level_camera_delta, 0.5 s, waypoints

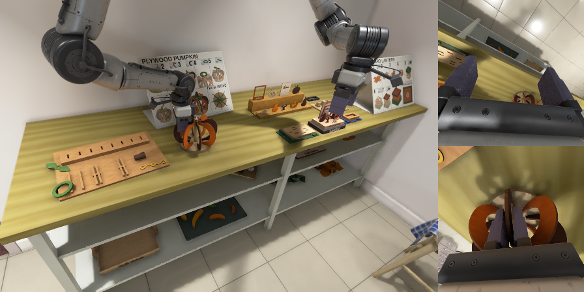R -108 468 753, 0 100 1, -31 0 95, 11. L 386 275 622, 1 100 -6, -65 -4 -76, 94. Base. Camera 555, 4 59 81, 100 -7 0

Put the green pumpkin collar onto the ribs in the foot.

R500485500500500500509 L500500500
